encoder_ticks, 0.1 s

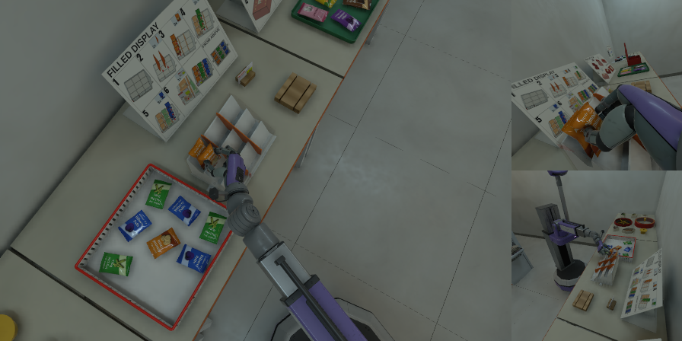R joints -1 94 83 -44 -30 111, 827 -28 148, 82 27 -50, 39 -91 15, 23, tips 18 28 123, 21 66 123, 4 66 123, -9 32 78, -18 32 71. Torso joints 534. Base. Camera 446 114 1097, 27 -21 -94, -60 -80 1
2033,3112,83,1546,1704,3311,23,18,28,123,21,66,123,4,66,123,-9,32,78,-18,32,71,534,0,0,2048

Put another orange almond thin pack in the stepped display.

2032,3106,82,1540,1702,3317,20,18,30,122,21,65,123,4,65,122,-9,32,77,-18,32,71,534,0,0,2048
